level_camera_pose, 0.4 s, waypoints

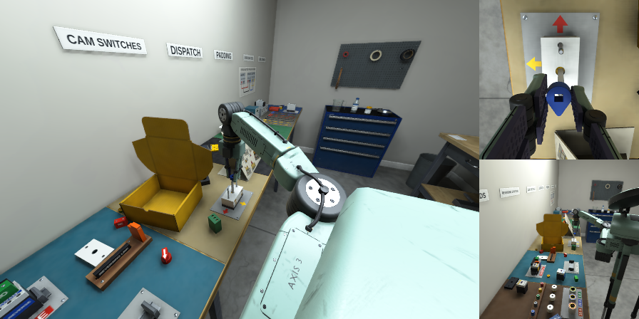R -28 380 537, -1 100 0, -91 0 41, 24. Base. Camera 525, 0 50 87, 100 0 0
R493595384499600500409500541024 B500500500

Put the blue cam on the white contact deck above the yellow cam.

R492600385500600500409500541021
